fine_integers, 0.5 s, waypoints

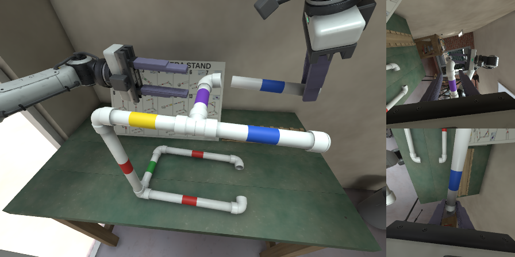R 407 -321 364, 11 -41 -91, 87 -40 28, 32. L 486 -48 365, -36 -93 -2, -7 0 100, 52. Base. Head -10 44. Camera 151 -14 536, 71 -12 -69, -17 -98 0
40738,-32129,36406,23257,14060,-1732,3222,48612,-4822,36518,15615,-3390,-2359,5207,0,0,0,-1743,7667

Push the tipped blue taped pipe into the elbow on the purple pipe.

40164,-30987,36381,22482,14565,-1949,2229,49558,-6894,36090,14145,-3197,-2451,5207,9,1,0,-1740,7663
